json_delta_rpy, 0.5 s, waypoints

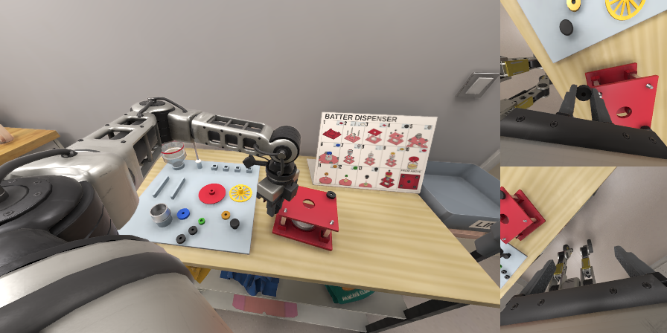R 365 -172 330, 0 0 -100, 0 -100 0, 110. L 377 182 144, 0 0 -100, 100 -8 0, 26. Base. Head 39 39. Camera 107 54 532, 60 49 -63, 63 -78 0

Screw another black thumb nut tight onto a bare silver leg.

{"right": {"position": {"x": 0.0, "y": 0.0, "z": 0.1}}, "left": {"position": {"x": 40.5, "y": -30.2, "z": 0.0}, "rotation": {"roll": 0.0, "pitch": -0.4, "yaw": 7.5}, "grip": 0.14}}
